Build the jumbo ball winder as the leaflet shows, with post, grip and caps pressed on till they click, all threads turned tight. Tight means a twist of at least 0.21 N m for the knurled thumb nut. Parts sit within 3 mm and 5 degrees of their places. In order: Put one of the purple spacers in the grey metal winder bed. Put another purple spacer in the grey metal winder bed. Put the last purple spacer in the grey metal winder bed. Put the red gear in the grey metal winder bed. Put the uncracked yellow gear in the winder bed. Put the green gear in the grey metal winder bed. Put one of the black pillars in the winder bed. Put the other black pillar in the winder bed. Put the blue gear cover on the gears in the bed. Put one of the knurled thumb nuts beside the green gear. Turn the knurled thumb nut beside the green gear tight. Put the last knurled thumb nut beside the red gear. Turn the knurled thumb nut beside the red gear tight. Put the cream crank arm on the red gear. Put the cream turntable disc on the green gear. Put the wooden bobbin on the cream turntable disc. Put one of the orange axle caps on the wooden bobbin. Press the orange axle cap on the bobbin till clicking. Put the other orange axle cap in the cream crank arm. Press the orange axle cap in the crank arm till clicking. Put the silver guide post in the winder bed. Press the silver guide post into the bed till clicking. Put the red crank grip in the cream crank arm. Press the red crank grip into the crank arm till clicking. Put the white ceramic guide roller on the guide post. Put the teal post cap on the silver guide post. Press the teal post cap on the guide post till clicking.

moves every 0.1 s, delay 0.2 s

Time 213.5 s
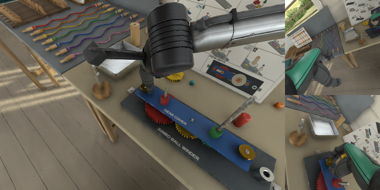C553 R502570312500600500497500600015t508532623i524565625m505559624r490543556l478542551e588508282 L388512299508600495457499410070t515496624i524411625m506411625r490460566l478461559e371524224 E500534

hold
hold
Rt506513497i499492498m500496498
R496497499t501502500i500499500m500499500
R498487502500498500500t500499500i500501500m500501500
R503477506500496500500t501499500i499502500m500501500
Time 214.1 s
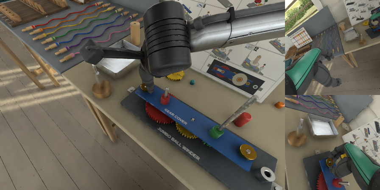C553 R502570312501600500498500600015t507532623i524565625m505559624r490543556l478542551e587508282 L388511299508600495457499410070t515496624i524411625m506411625r490460566l478460559e371524224 E500534

R515476517500494500500t501498500i500503500m500502500
R527483527499493500500t503492501i500507500m500509501r500500503l500500502e528501483
R534491535499492500500t505489501i500509500m501513501r500500504l501498505e530506482
R535496537500491500500t506490501i499506500m501512501r500499503l500498503e528508482
R533501534500492500500r500498506l501498505
